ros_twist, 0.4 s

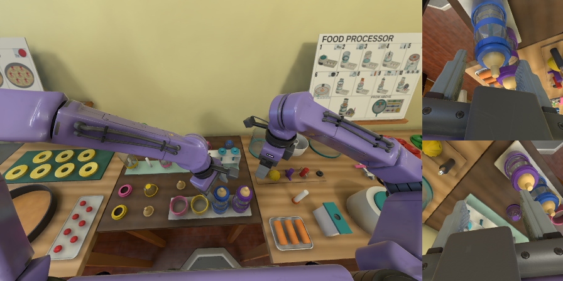R 372 -184 252, 0 0 -100, -83 56 0, 70. L 331 -32 178, -6 -33 -94, 81 -56 15, 68. Base. Camera 129 -3 641, 68 -2 -74, -4 -100 0

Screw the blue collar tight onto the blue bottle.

right_twist: {linear: {x: -0.022, y: 0.073, z: -0.022}, angular: {x: 0.00, y: 0.00, z: 0.48}}
right_gripper: {position: 0.067}
left_twist: {linear: {x: 0.010, y: 0.062, z: -0.039}, angular: {x: -1.04, y: 0.47, z: 0.36}}
left_gripper: {position: 0.079}
cmd_vel: {linear: {x: 0.000, y: 0.000}, angular: {z: 0.000}}
